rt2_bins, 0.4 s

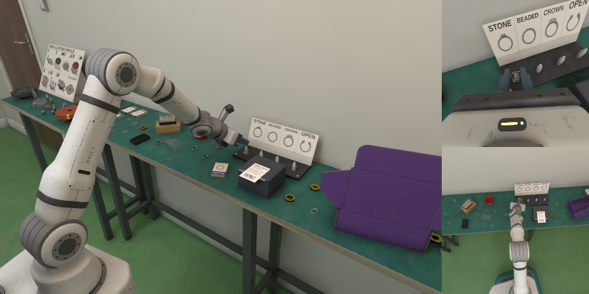R 732 -185 873, 72 -37 -58, -46 -89 0, 21. Base. Camera -222 -592 1442, 77 41 -50, 45 -89 -3

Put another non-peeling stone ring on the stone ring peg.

0 135 124 114 128 128 128 212 128 128 128
